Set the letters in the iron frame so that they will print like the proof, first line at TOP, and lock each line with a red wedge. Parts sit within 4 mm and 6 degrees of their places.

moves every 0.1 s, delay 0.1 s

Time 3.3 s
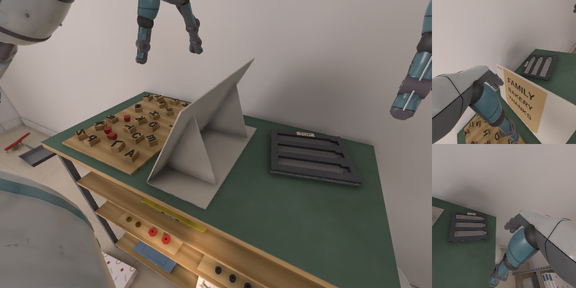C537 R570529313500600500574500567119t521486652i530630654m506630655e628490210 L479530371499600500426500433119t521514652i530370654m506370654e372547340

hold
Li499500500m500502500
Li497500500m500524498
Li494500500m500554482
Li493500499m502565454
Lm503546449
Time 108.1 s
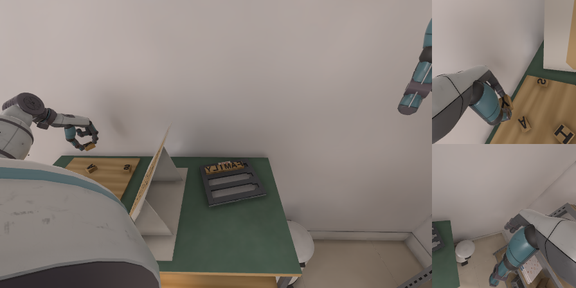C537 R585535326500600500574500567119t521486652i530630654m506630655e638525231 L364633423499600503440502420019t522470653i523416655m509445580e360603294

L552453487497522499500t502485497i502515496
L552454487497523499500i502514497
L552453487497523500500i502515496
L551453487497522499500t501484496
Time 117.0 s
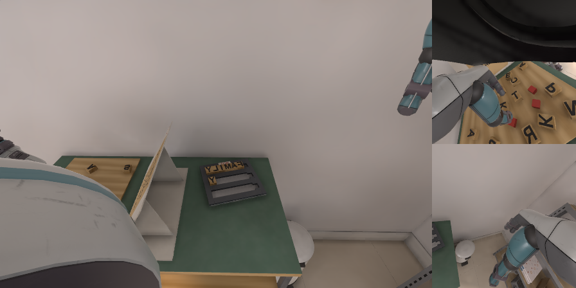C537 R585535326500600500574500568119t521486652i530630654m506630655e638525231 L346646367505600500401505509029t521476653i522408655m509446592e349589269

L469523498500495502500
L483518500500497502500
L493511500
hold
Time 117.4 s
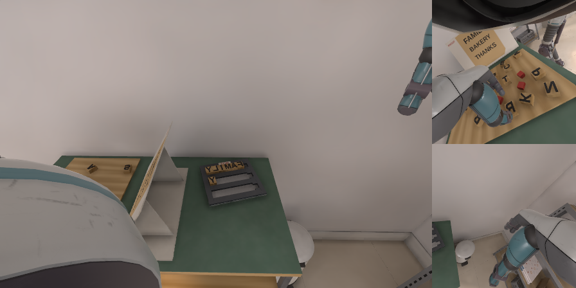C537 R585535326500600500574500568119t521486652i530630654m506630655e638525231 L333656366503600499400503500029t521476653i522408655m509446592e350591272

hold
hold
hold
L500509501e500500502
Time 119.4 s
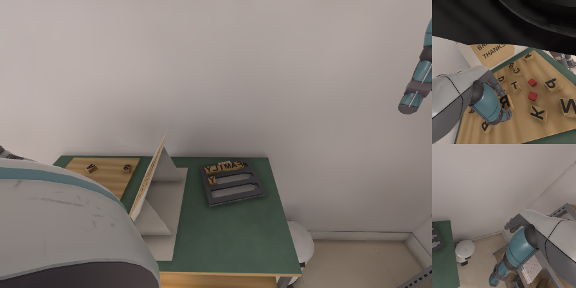C537 R585534326500600500574500567119t521486652i530630654m506630655e638525231 L344646369501600501401501487019t521471653i523416655m509446582e349590265

L563465514502484500500t501487497i502513497e501504485
L563465514502484499500t501489498i502511497m500499499e501503489
L563466513503484499500t501491498i501510498e500500493
L563465513503484499500i501509498e499497498
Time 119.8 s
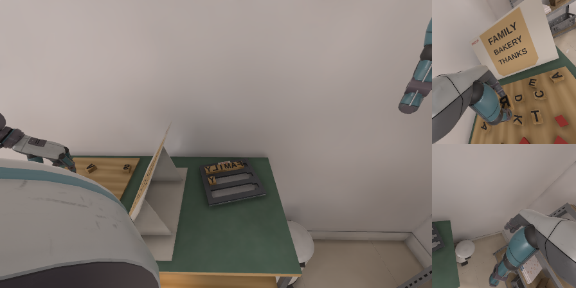C537 R585534326500600500574500567119t521486652i530630654m506630655e638525231 L369632375499600503406500465020t522471653i523416655m509445579e348590258

L563465513503484500500e499497504
L563465514504484500500t501489498i501510498e499497509
L564465515504484500500t501488498i501511498e498494516
L564466514503484499500e497489522
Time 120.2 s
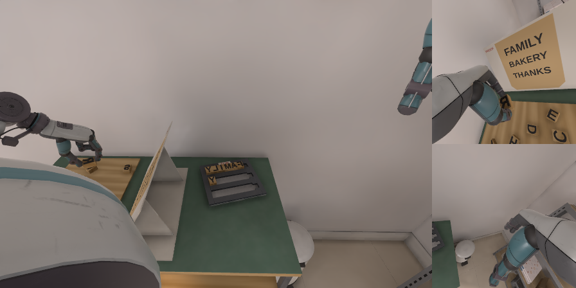C537 R585535326500600500574500568119t521486652i530630654m506630655e638525231 L394619381496600506416500445020t522471653i523416655m509444579e348589260

L564465514503484499500e498487531
L563462515504484499500t501490498
L563467514503484500500
L564466515503484499500t501491499i501510498
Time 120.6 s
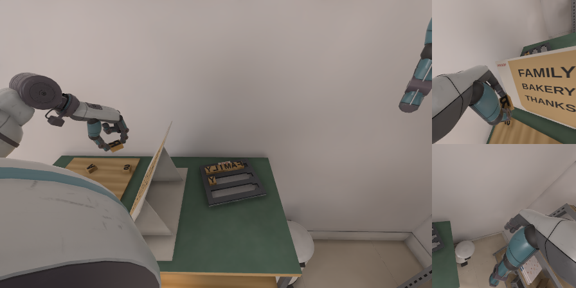C537 R585534326500600500574500568119t521486652i530630654m506630655e638525231 L419604386494599509431503428020t522470653i522415655m509444579e347582272

L565469514503484498500t501492499i501509498
L566473514503484498500
L569479514502485498500t501493498i501508498
L571488514501485499500i501507498e525468575
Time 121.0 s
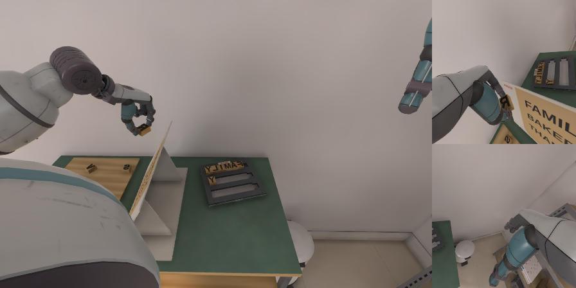C537 R585534326500600500574500568119t521486652i530630654m506630655e638525231 L445591392494599511449506415021t522471653i523416655m509444579e350575296

L569504512501484499500e531466571
L564523509501484498500t501489498i501509498
L556540507501484497500t501484497i502515497e534481553
L546555504500484497500t502480496i503518496
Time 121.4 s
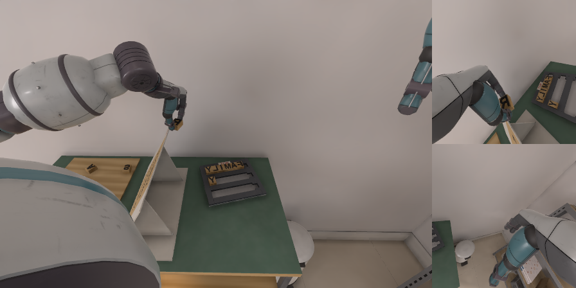C537 R585534326501600500574500568119t521486652i530630654m506630655e638525231 L473592397493599511468508406021t522471653i523416655m509444579e362564325

L538561503499484497500i503519495
L534562502498484496500t502483496i503518495
L532566501497484496500t501485497i502516496
L531567501497484496500t501487497i502514496
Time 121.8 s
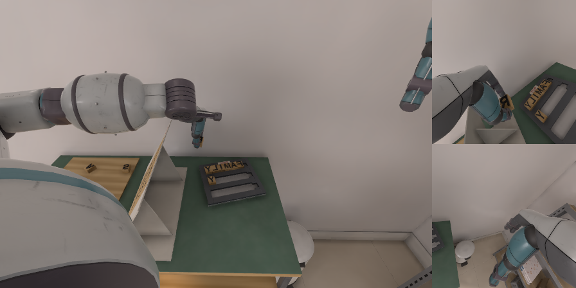C537 R584533326501600500574500567119t521486652i530630654m506630655e638524231 L489614398495600508490508401020t522470653i523416655m509444579e375555343

L531566502497484497500i502513497e559471547
L530564501498485497500t501488497
L527556502499486498500t501487497
L520552499499489499500t501486497e564482531
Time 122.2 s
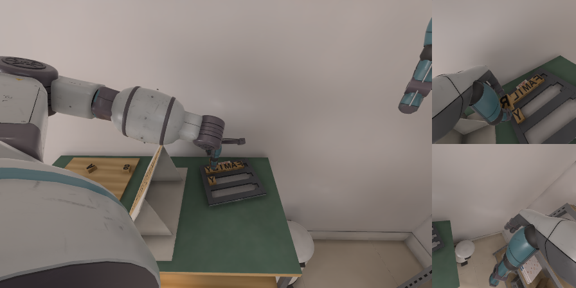C537 R585534326501600500574500568119t521486652i530630654m506630655e638525231 L502641399498600504512504401020t522471653i523416655m509444579e398545361

L513538500500493499500t501485497i501514497e550484521
L505524500500496500500i502515497e532488512
L499514499e517494506
Lt501486497e505498502
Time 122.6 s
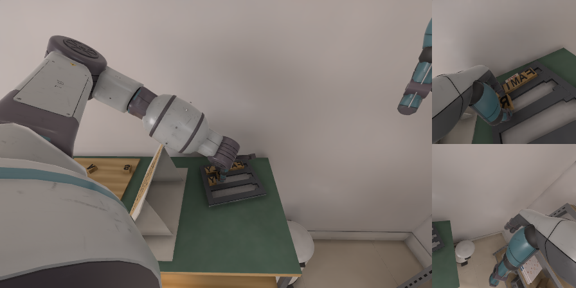C537 R585535326500600500574500568119t521486652i530630654m506630655e638525231 L508659399499600503524503403020t522470653i523416655m509444579e419540371

L500501500t501487498i501513497
Lt501488498i501512497
Lt501489498i501511497
Lt501490498i501510498
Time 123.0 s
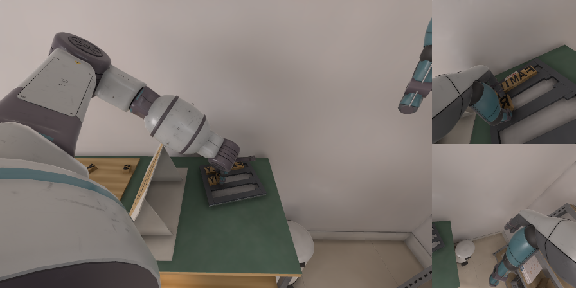C537 R585534326500600500574500568119t521486652i530630654m506630655e638525231 L507660399499600502524503403020t522471653i523416655m509444579e421539372

hold
L499500501
L497502501500499500500
L496504500t501495499i501505499
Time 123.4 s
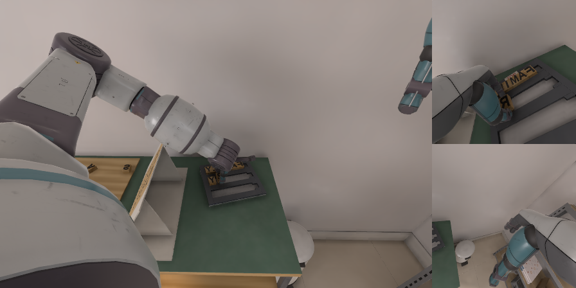C537 R585534326500600500574500568119t521486652i530630654m506630655e638525231 L507660399498600502524503403020t522471653i522415655m509444579e421539372

L497505499t500501500i500501500
L498504499i500499500
L498503500
L498502500t500501500i500499500
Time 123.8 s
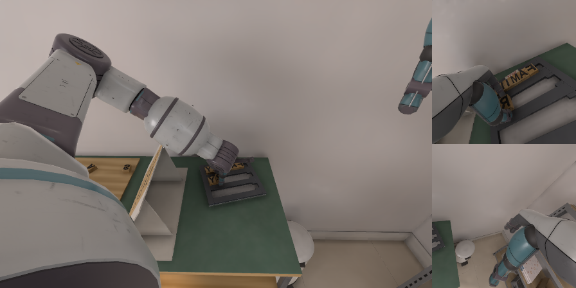C537 R585534326500600500574500568119t521486652i530630654m506630655e638525231 L506661399498600502525503403023t522473653i522414655m509444579e421539372

L498501500i500499500
Lt500504500i499495500m500500501
Lt500505500i499494500m500501506
Lt500504500m500500507
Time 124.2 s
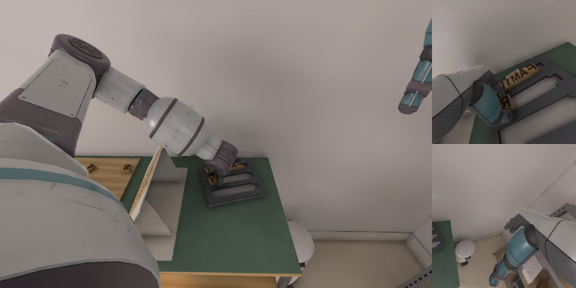C537 R585534326500600500574500568119t521486652i530630654m506630655e638525231 L506662399498600502525503403027t522475653i522411655m509445580e420540372

Lt500501500m500500507
Lt500499500i500500499m500500507
L500494500t500498500m500501506
L500486500m500500503
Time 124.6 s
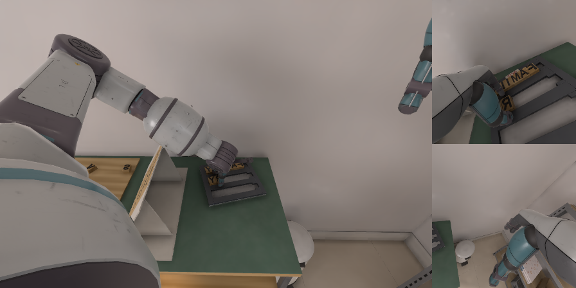C537 R585534326500600500574500568119t521486652i530630654m506630655e638525231 L505662399498600502525503403030t522477653i522408655m509445590e420540372

L497470503499498500500m500500502
L492454507499496500500
L487441513498494500500
L482436517497493500500
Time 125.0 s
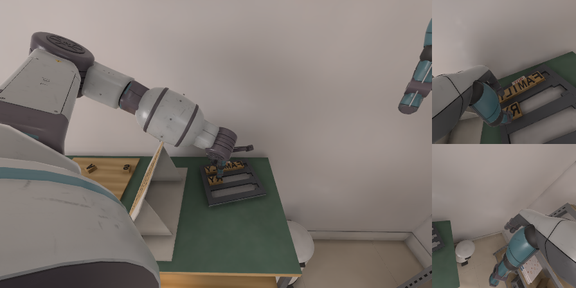C537 R585534326500600500574500568119t521486652i530630654m506630655e638525231 L504648401499600502528502404029t522476653i522408654m509446592e413538368

L480434519495492500500
L479433520493492499500
L479433521492492499500
L478433521492492500500
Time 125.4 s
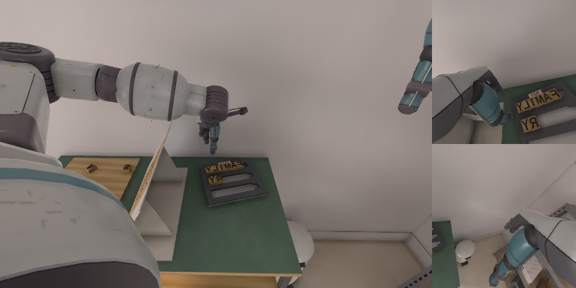C537 R585534326500600500574500568119t521486652i530630654m506630655e638525231 L496621408500600494538495408029t522476653i522408654m509446592e397539360

L474434518493492501500
L467437515494492501500
L456446509496492501500
L446456502498492501500
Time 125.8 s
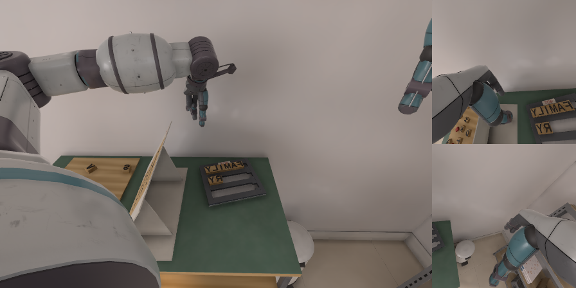C537 R585534326500600500574500568119t521486652i530630654m506630655e638525231 L484595414502599486548486414029t522476653i522408654m509446592e390543356

L450473497499493502500e480531484
L464487495499495502500e485520487
L477497495e491513491
L482499496500498502500
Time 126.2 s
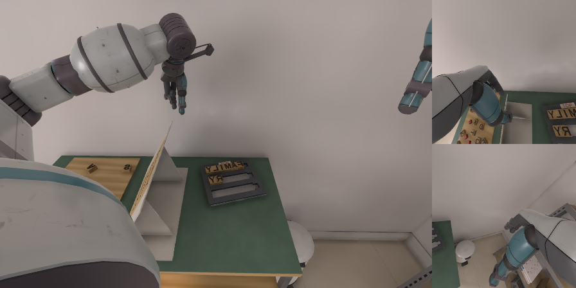C537 R585534326500600500574500568119t521486652i530630654m506630655e638525231 L468586413503599484555485418029t522476653i522408654m509446592e382555349

L482499496500498502500
L481497495500498501500e490505490
L480498495500498501500e488497489
L478500493500497501500e486495487
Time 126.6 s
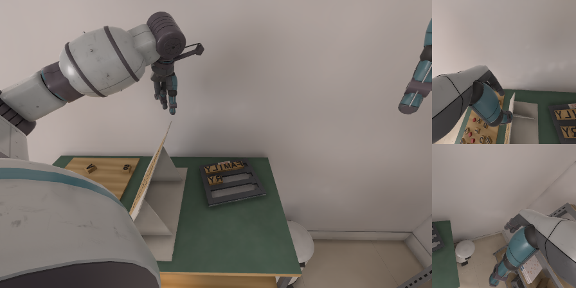C537 R585534326500600500574500568119t521486652i530630654m506630655e638525231 L460585411502599484558486419029t522476653i522408654m509446592e378560345

L472505489499496501500e481500481
L467507486500496501500e476505474
L463510484500495501500e474506470
L458520478500494501500e472514463
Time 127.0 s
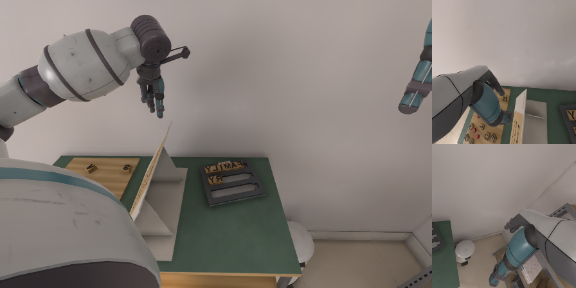C537 R585534326500600500574500568119t521486652i530630654m506630655e638525231 L448587407502599485562487422029t522476653i522408654m509446592e370560337

L454531470501493502500e471523455
L455542465502492502500e470526448
L460548463503492503500e471523445
L463551462504492503500e475519444
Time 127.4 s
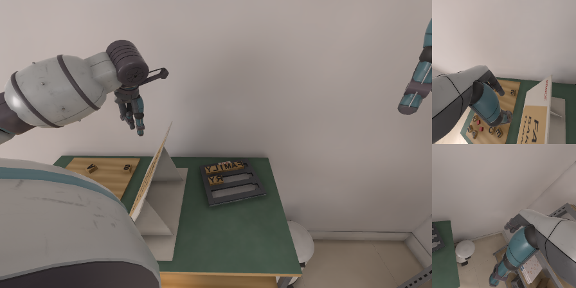C537 R585534326500600500574500568119t521486652i530630654m506630655e638525231 L431600395501599487570490429029t522476653i522408654m509446592e359568320

L465551462505492502500e477518440
L464552462505492502500e480514438
L464551462505492502500e482511438
L464552462505492502500e485508438
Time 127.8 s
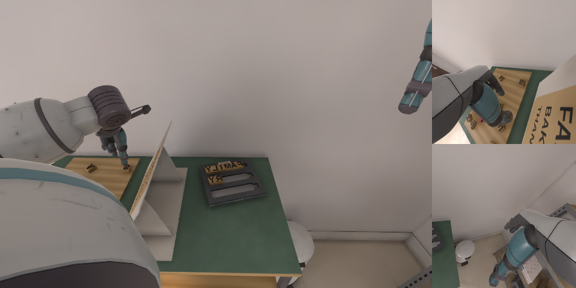C537 R585534326500600500574500568119t521486652i530630654m506630655e638525231 L416620379499600494577497436029t522476653i522408654m509446592e349574295

L464552462505492502500e490507440
L465550464504492501500e493510440
L465551464503492501500e501525438
L471544469502493500500e505526445
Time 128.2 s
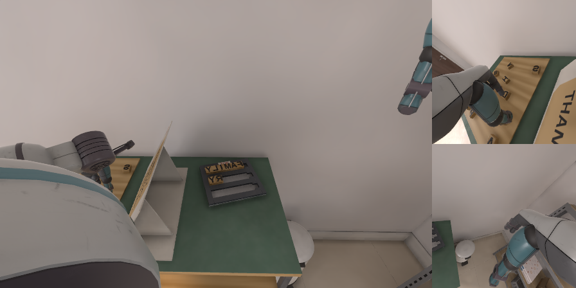C537 R585535326500600500574500568119t521486652i530630654m506630655e638525231 L402641365497600500584502445029t522476653i522408654m509446592e345578271

L477538474501494500500e504516458
L485527485
L492519493
L497511498
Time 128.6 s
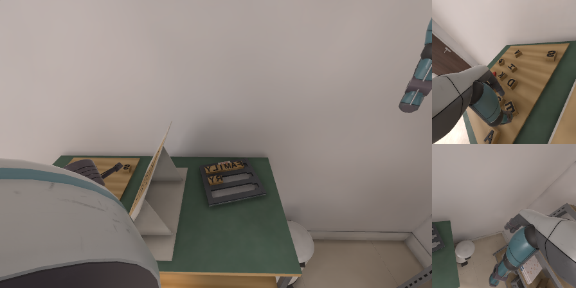C537 R585534326500600500574500568119t521486652i530630654m506630655e638525231 L394655356497600501587503451029t522476653i522408654m509446592e347585253

L500504500500499500500
hold
hold
L501502499
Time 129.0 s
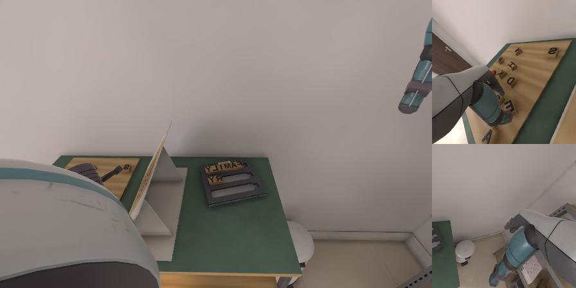C537 R585534326500600500574500568119t521486652i530630654m506630655e638525231 L393657355497600501588503452029t522476653i522408654m509446592e347586252

L502505499
L502510499
L501514500t500498500e501503501
L500515500t500495500i501504500e501502503
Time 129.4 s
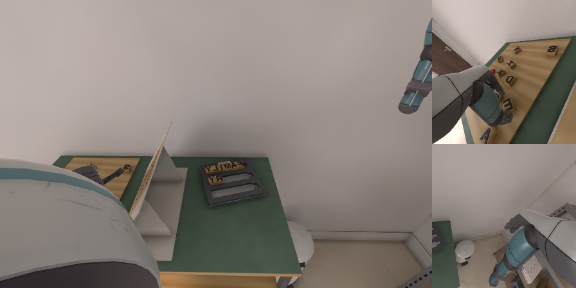C537 R585534326500600500574500568119t521486652i530630654m506630655e638525231 L394659355497600501588503452029t522476653i522408654m509446592e347587252

L500512500
L500507500t499496500
Lt500496500i500503500
Lt500496500i500503500
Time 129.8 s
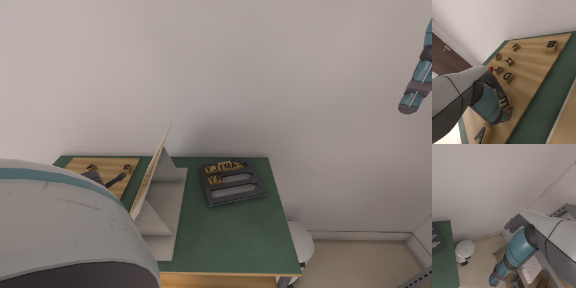C537 R585534326500600500574500568119t521486652i530630654m506630655e638525231 L394664355497600501588503452022t521471653i523412654m509446592e348588253

Lt500500499i499499500
Lt501489497i501510498m500500499
L500496500t502478494i503521495m500501496
L500488500t503471491i505529491
